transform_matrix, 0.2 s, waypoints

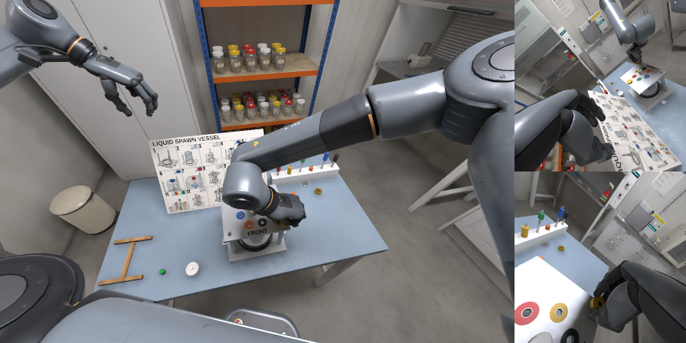R 378 -16 203, -1 -2 -100, 36 -93 1, 19, tips 17 29 123, 25 64 124, 6 66 124, -13 42 57. L 523 421 411, 0 0 -100, -33 94 0, 40, tips 16 -18 123, 26 -75 125, 6 -75 125, -13 -40 67. Base. Head 10 48. Camera 128 15 671, 66 12 -74, 18 -98 0
right matrix: 0.934 0.358 -0.014 0.378 0.358 -0.934 -0.021 -0.016 -0.021 0.015 -1.000 0.203; gripper: 0.019; thumb: 0.017 0.029 0.123; index: 0.025 0.064 0.124; middle: 0.006 0.066 0.124; ring: -0.013 0.042 0.057
left matrix: -0.943 -0.333 -0.002 0.523 -0.333 0.943 -0.005 0.421 0.003 -0.004 -1.000 0.411; gripper: 0.040; thumb: 0.016 -0.018 0.123; index: 0.026 -0.075 0.125; middle: 0.006 -0.075 0.125; ring: -0.013 -0.040 0.067
base: 0.000 0.000 0.000
head: 0.179 0.839

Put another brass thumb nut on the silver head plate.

right matrix: 0.948 0.317 -0.014 0.377 0.317 -0.948 -0.025 -0.018 -0.022 0.019 -1.000 0.201; gripper: 0.004; thumb: 0.021 0.059 0.111; index: 0.024 0.049 0.119; middle: 0.006 0.050 0.117; ring: -0.013 0.041 0.057
left matrix: -0.943 -0.333 -0.002 0.523 -0.333 0.943 -0.004 0.421 0.003 -0.004 -1.000 0.411; thumb: 0.017 -0.018 0.123
